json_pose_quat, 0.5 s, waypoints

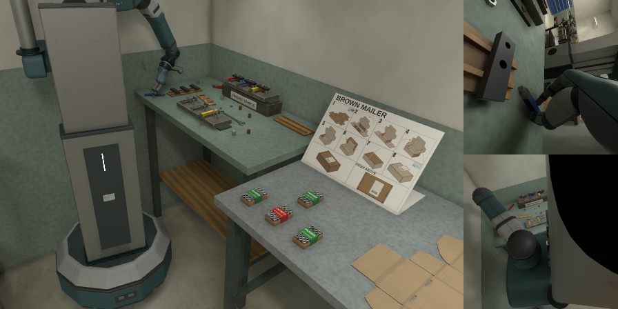R 304 -327 865, 16 46 -87, -92 39 4, 7, tips 15 31 124, 16 63 125, 7 44 67. Base. Camera -1481 73 1536, 78 -38 -50, -41 -91 4
{"arm": {"position": [0.304, -0.327, 0.865], "rotation": [0.198, -0.529, 0.811, 0.153], "gripper": 0.007, "thumb": [0.015, 0.031, 0.124], "index": [0.016, 0.063, 0.125], "middle": [0.007, 0.044, 0.067]}, "base": [0.000, 0.000, 0.000]}

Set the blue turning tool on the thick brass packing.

{"arm": {"position": [0.304, -0.327, 0.864], "gripper": 0.000, "thumb": [0.016, 0.038, 0.124], "index": [0.017, 0.055, 0.125], "middle": [0.006, 0.044, 0.074]}}
